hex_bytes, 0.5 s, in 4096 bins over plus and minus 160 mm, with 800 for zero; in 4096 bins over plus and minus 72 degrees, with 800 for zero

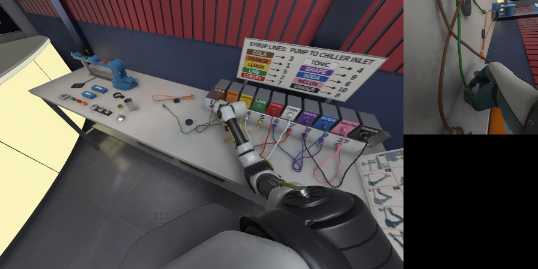R 132 560 661, 29 72 63, -91 0 42, 2, tips 15 35 124, 16 58 125, 7 45 63, -10 43 56, -22 42 51. Base. Head -25 48. Camera 600, 1 76 64, 100 -1 0

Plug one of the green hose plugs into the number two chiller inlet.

7D98018237F97FF7F2FFF8088117F4800800800800800800800800800800800800800800800800800
